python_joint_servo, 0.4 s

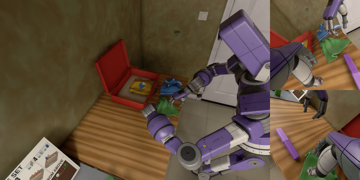R joints 46 48 -56 137 20 -77 48, 373 -90 137, 4 1 -100, 92 38 4, 38, tips 15 20 124, 21 73 125, 4 73 125, -13 74 121. L joints 78 41 -67 90 95 -57 -43, 502 72 164, 2 -11 -99, -19 98 -11, 38, tips 15 -20 125, 21 -73 125, 4 -73 125, -13 -74 122. Torso joints 484. Base. Camera 348 735 1009, 28 -68 -67, -94 -35 -3
right.servo_j([0.796, 0.835, -0.971, 2.388, 0.354, -1.345, 0.844])
right.gripper.move(0.038)
right.move_thumb(0.015, 0.020, 0.124)
right.move_index(0.021, 0.073, 0.125)
right.move_middle(0.004, 0.073, 0.125)
right.move_ring(-0.013, 0.074, 0.121)
left.servo_j([1.360, 0.719, -1.171, 1.573, 1.660, -0.994, -0.754])
left.gripper.move(0.038)
left.move_thumb(0.015, -0.020, 0.125)
left.move_index(0.021, -0.073, 0.125)
left.move_middle(0.004, -0.073, 0.125)
left.move_ring(-0.013, -0.074, 0.122)
torso.move(0.484)
base.move(0.000, 0.000, 0.000)

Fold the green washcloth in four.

right.servo_j([0.692, 0.774, -0.972, 2.379, 0.111, -1.495, 1.084])
left.servo_j([1.348, 0.620, -1.199, 1.528, 1.607, -0.969, -0.742])
left.move_thumb(0.015, -0.020, 0.124)
left.move_ring(-0.013, -0.074, 0.121)
